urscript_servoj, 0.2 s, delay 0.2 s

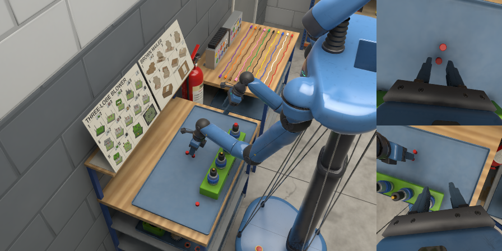R joints -2 -4 127 11 -100 159, 464 -162 228, 38 19 -91, 46 -89 0, 47. L joints -21 17 72 -5 -76 -161, 562 49 60, 24 -1 -97, -4 -100 0, 37. Torso joints 809. Base. Camera 41 1214 1557, 30 -63 -71, -91 -41 -2
servoj([-0.0341, -0.0679, 2.2133, 0.1837, -1.7398, 2.7693]) # right
rq_move(127) # right
servoj([-0.3676, 0.3008, 1.2591, -0.0832, -1.3339, -2.8032]) # left
rq_move(154) # left
set_torso([0.809])
set_base([0.000, 0.000, 0.0000])

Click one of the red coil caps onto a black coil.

servoj([-0.3676, 0.3036, 1.2424, -0.0822, -1.3185, -2.8009]) # left
